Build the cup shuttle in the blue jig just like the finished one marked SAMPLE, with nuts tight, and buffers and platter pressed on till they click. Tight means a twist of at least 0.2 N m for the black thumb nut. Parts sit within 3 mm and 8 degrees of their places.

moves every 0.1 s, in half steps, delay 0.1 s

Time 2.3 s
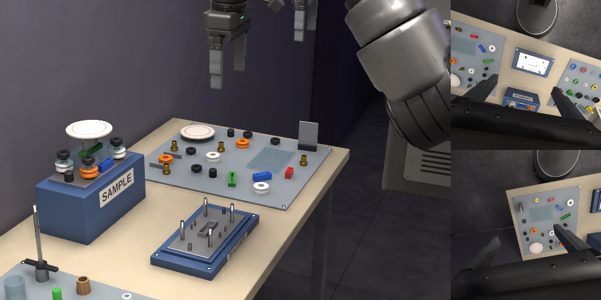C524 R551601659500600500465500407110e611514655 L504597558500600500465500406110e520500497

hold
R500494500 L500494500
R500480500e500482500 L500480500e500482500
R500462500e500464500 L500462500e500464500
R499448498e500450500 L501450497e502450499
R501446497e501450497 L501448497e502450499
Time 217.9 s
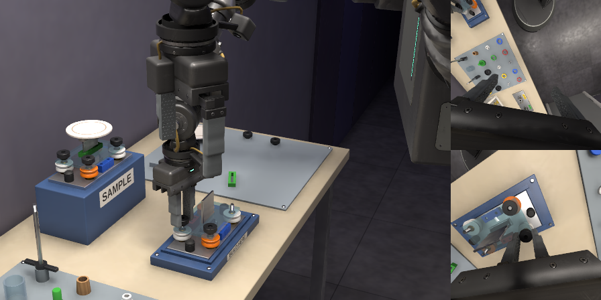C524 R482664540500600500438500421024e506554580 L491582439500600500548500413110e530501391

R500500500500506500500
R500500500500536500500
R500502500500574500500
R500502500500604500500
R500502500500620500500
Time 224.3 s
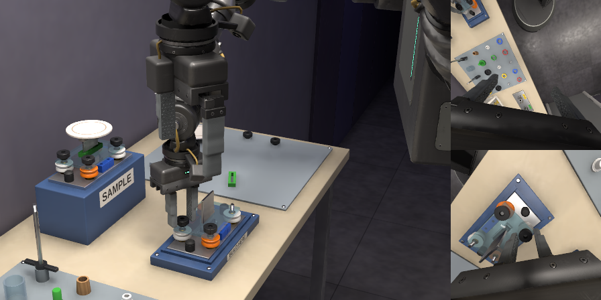C524 R482664540500600500425500434032e506553580 L491582438500600500548500413110e530501391

hold
hold
R498500501500520500500
R498500501500556500500
R499502503500592500500
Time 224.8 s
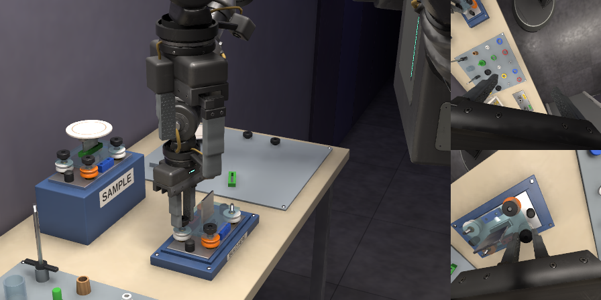C524 R483664540500600500435500424024e506552579 L491582438500600500549500413110e530501391

R501502502500614500500
R501502502500624500500
R501502502500630500500
R501500502500630500500
R501500502500630500500
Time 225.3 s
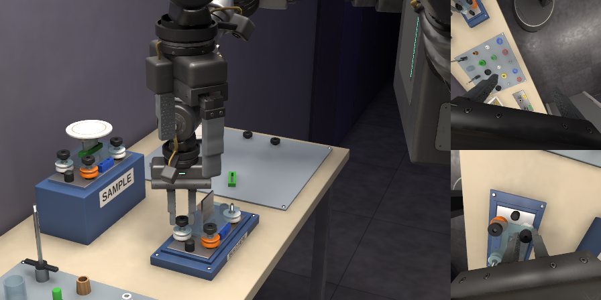C524 R482664540500600500400500508024e506560584 L491582438500600500549500413110e530501391

R501500502500628500500
R501500502500628500500
R503500501500628500500
R503502501500630500500
R503502501500630500500e503518507
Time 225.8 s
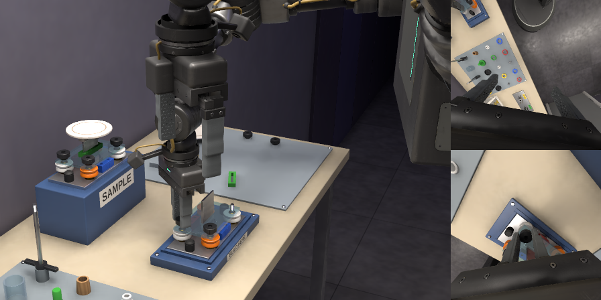C524 R482664540500600500464500593024e507569588 L491582438500600500549500413110e530501391

R503502501500628500500e502510504
R503502501500630500500e502502504
R502502499500630500500e501498502
R502502499500628500500e500498500
R502502499500628500500e500500500
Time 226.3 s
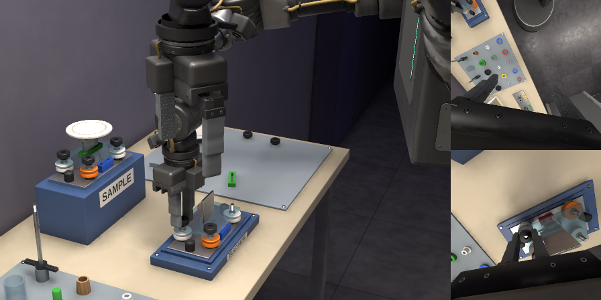C524 R482664540500600500569500573024e508571589 L491582438500600500548500413110e530501391

R502502499500628500500e501502502
R502502499500628500500e500500500
R501502497500628500500e502506499
R501502497500630500500e502506499
R501502497500622500500e499496498
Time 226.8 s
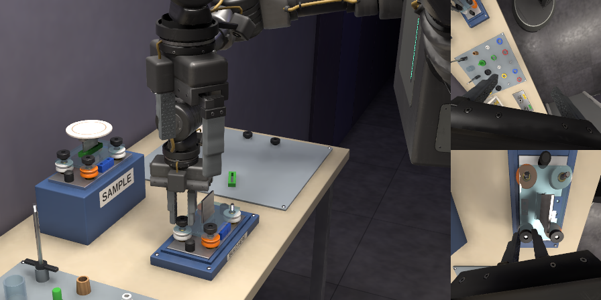C524 R483664540500600500592500460024e508572589 L491582438500600500548500413110e530501391

R499502498500610500500
R499500498500582500500e500502500
R499500498500542500500
R499500498500512500500
hold
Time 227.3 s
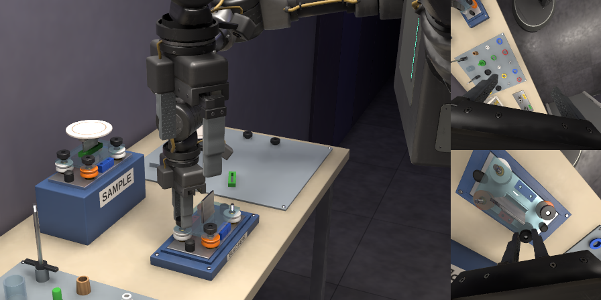C524 R483665540500600500545500411024e508572589 L491582438500600500548500413110e530501391

hold
R499500498500500500510
R499500498500500500508
hold
hold
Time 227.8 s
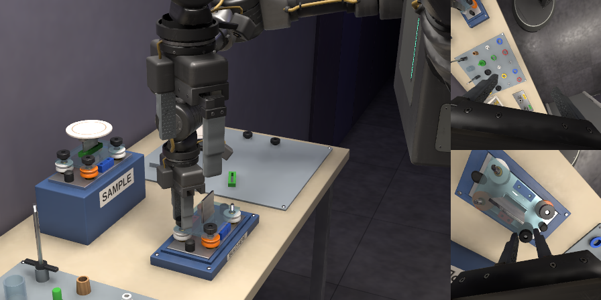C524 R483665540500600500545499411034e508572589 L491582438500600500548500413110e530501391

R501500502500492500500
R501500502500462500500
R501500502501426502500
R500500500501396502500
R500498500500380500500
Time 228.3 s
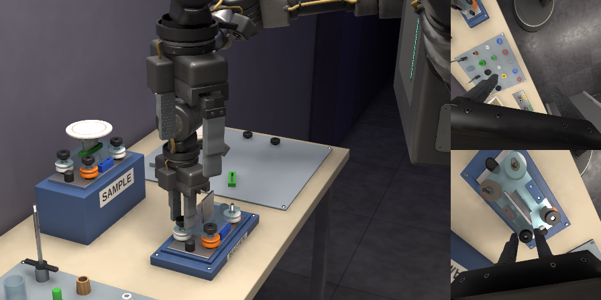C524 R483665540500600500572500431032e508570589 L491582438500600500549500413110e530501391

R500500500500374500500e494466487
R500500500500372500500
R502500499500372500500
R500498500500372500500e496464482
R500498500500370500500
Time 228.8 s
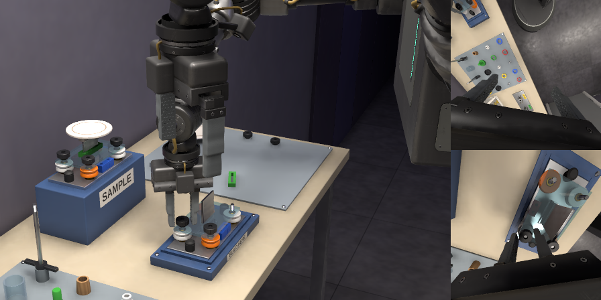C524 R483665540500600500595500533032e507563586 L491582438500600500548500413110e530501391

R501498502500370500500
R502500499500370500500
R500498500498372501500e498488496
R500500500498372501500e499498503
R499500503500372500500e500500500
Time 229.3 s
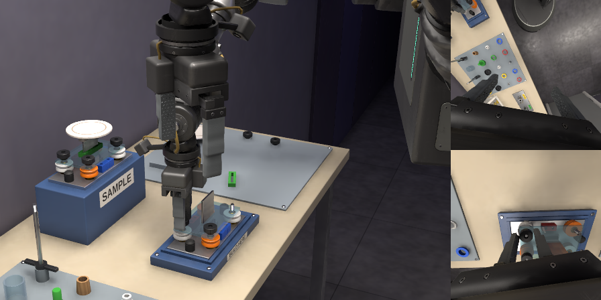C524 R483664540500600500512500599032e506556581 L491582438500600500548500413110e530501391

R499500503500370500500e499498498
R500498500500370500500e500504504 Le499500503
R500498500500372500500e498500501
R500500500500372500500e499500498
R500500500500370500500e499500498
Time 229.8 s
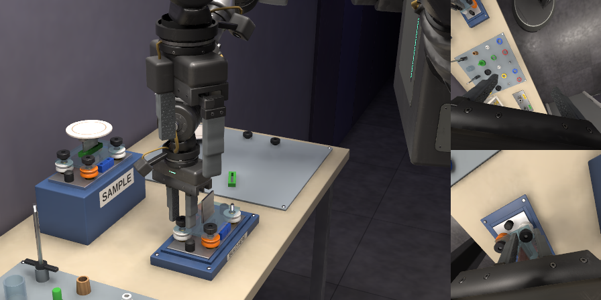C524 R482665540500600500416500554032e506556582 L491582438500600500548500413110e530501391

R500500500498372501500e500498500 Le499500498
R500500500498372501500e502498499
R500500500500374500500e501502502 Le498500501
R502500499500384500500
R500500500500400500483
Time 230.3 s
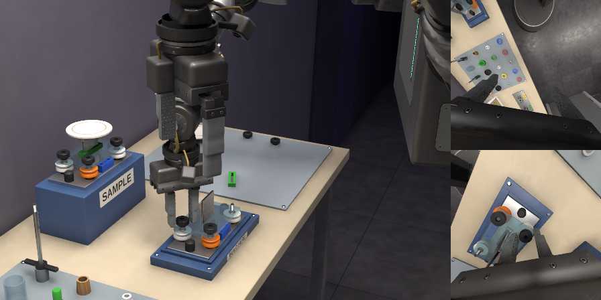C524 R482665540500600500414500449032e506555582 L491582438500600500548500413110e530501391

R500498500500438500500
hold
hold
R502500499500506500500
R500500500500534500500
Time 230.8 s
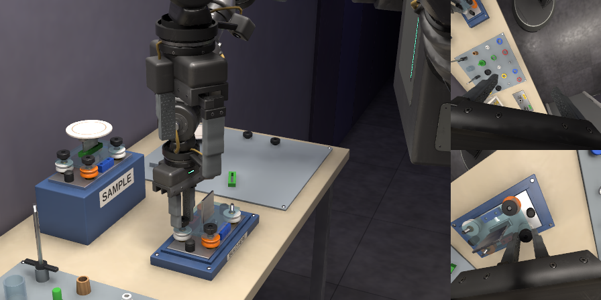C524 R482665540500600500437500422025e506553580 L491582438500600500548500413110e530501391

R500500500500568500500
R500500500500598500500
R500500500500612500500
R500500500500618500500
R500500500500620500500
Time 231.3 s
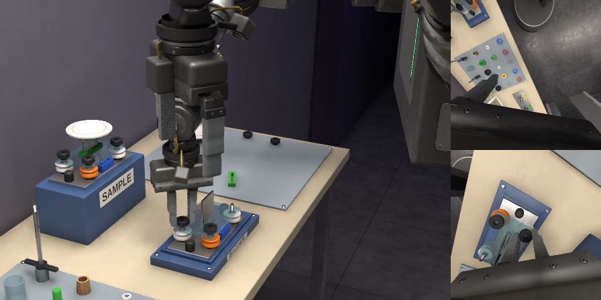C524 R482665540500600500402500480025e506558583 L491582438500600500548500413110e530501391

R500500500500620500500
R500500500500620500500
R500500500500618500500
R500500500500620500500
R500500500500620500500
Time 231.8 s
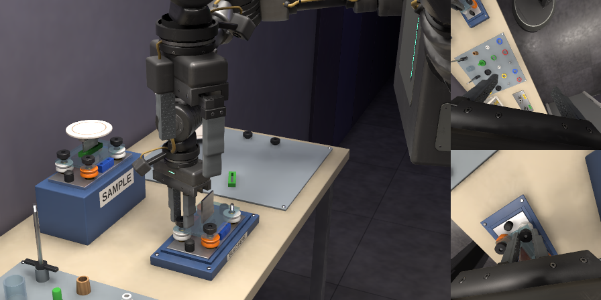C524 R482665540500600500433500575025e507566587 L491582438500600500549500413110e530501391

R500500500500620500500
R500500500500620500500e502510504
R501500502500618500500
R501500502500618500500e499496503
R501500502500620500500e501502502
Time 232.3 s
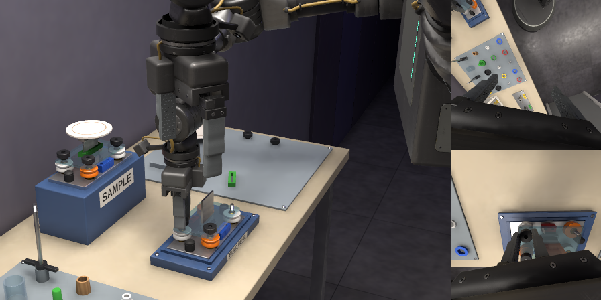C524 R482665540500600500531500595025e508572589 L491582438500600500549500413110e530501391

R501500502500620500500e500498500
R501500502500620500500e499498498
R501500502500618500500e499500498
R503500501500618500500e500502500
R503500501500620500500e500504500
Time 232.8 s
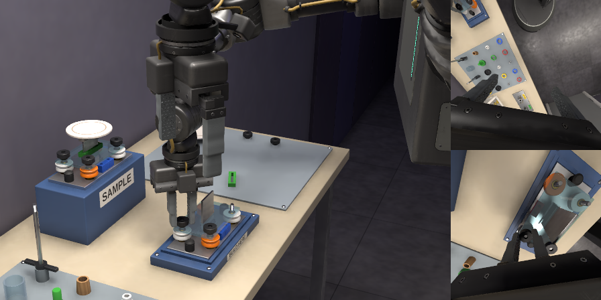C524 R482665540500600500598500522025e508572589 L491582438500600500548500413110e530501391

R503500501500620500500e497494499
R503500501500608500500
R503500501500596500500e499502498
R503500501500584500500e499496498
R503500501500576500500
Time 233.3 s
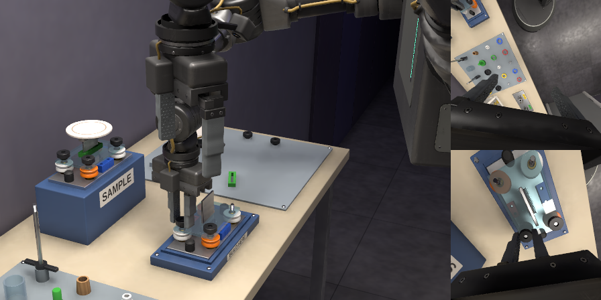C524 R482665540500600500575500434025e508572589 L491582438500600500548500413110e530501391

R503500501499572498500e498498496
R503500501499570498500
R502500499500546500500
R500500500500520500500
hold
